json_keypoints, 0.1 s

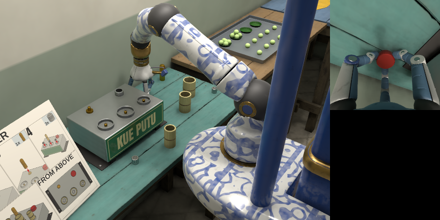R 597 -131 756, 0 1 -100, 0 100 1, 36, tips 0 -25 146, 23 14 146, -22 13 146. Base. Camera -276 788 1573, 52 -63 -57, -77 -63 0
{"arm": {"points": [597.3, -132.6, 875.6, 597.0, -158.9, 755.3, 597.0, -103.2, 756.0], "thumb": [0.0, -24.8, 145.9], "index": [23.2, 14.1, 145.8], "middle": [-22.2, 12.6, 145.5]}, "base": [0.0, 0.0, 0.000]}

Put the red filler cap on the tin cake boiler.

{"arm": {"points": [597.4, -132.6, 886.3, 597.3, -151.3, 766.1, 597.0, -110.7, 766.6], "thumb": [0.0, -11.1, 140.2], "index": [6.1, 2.2, 137.7], "middle": [-6.0, 3.6, 138.4]}, "base": [0.0, -0.1, 0.000]}
